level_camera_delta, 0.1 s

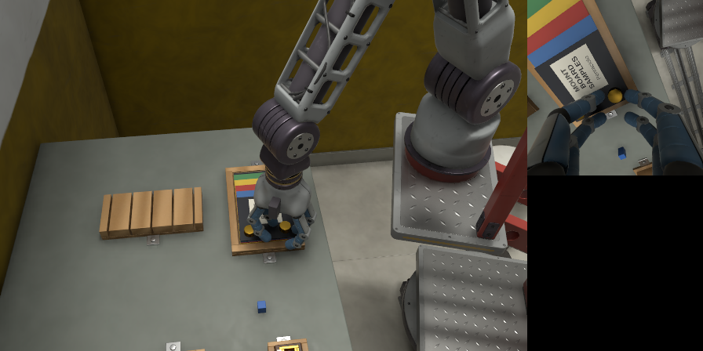R 33 756 541, 0 100 0, 94 0 -35, 27, tips 19 -22 147, 18 21 147, -18 21 146, -18 -21 146. Base. Camera 1660, 0 74 67, 100 0 0

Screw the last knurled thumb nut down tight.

R509501499499447500501i500500500m500500500r500500500 B500500500
